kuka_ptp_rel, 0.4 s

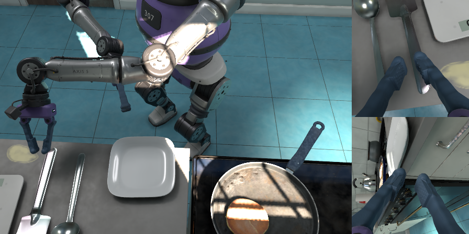R joints 61 2 -85 88 -158 29 -48, 471 244 38, 39 86 -34, -14 -31 -94, 16. L joints 77 9 -62 49 20 -90 76, 745 240 90, 47 50 -73, 73 -69 0, 13. Torso joints 239. Camera 733 786 829, -37 -42 -83, -75 66 0

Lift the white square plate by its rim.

R: PTP_REL {A1 -0.01, A2 0.05, A3 0.01, A4 0.02, A5 0.03, A6 -0.05, A7 -0.02}
L: PTP_REL {A1 -0.32, A2 -1.13, A3 -0.25, A4 -3.77, A5 -0.62, A6 2.91, A7 -0.41}
